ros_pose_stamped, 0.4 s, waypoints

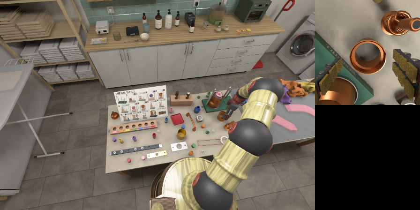R 577 -418 896, -1 0 -100, -86 50 1, 97. Base. Camera 50 182 1895, 53 -2 -85, -3 -100 0
pose: {position: {x: 0.5773, y: -0.4182, z: 0.8961}, orientation: {x: 0.499, y: -0.867, z: -0.002, w: 0.002}}
gripper: {position: 0.0974}
base: {forward: 0.0000, left: 0.0000, turn_left: 0.000}

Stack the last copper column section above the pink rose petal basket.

pose: {position: {x: 0.5783, y: -0.4148, z: 0.8589}, orientation: {x: 0.503, y: -0.865, z: -0.003, w: 0.002}}
base: {forward: 0.0002, left: 0.0000, turn_left: 0.000}
